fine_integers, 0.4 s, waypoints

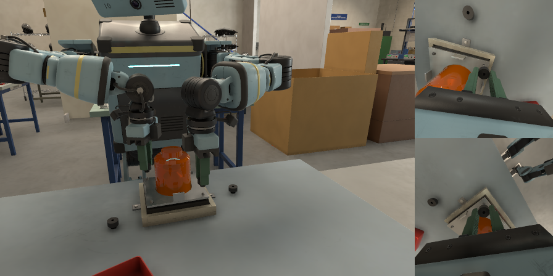R 393 -65 98, 0 0 -100, -91 42 0, 24. L 522 62 97, -1 0 -100, 100 3 -1, 25. Base. Camera 1122 -93 404, -91 26 -31, 27 96 -1
39299,-6546,9792,16915,-26438,-6,2418,52163,6231,9726,-21892,-22513,91,2473,0,0,0

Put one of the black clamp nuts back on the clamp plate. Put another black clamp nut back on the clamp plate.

39286,-6518,7576,16935,-26451,-21,45,52165,6262,7502,-21899,-22520,76,30,-1,1,0
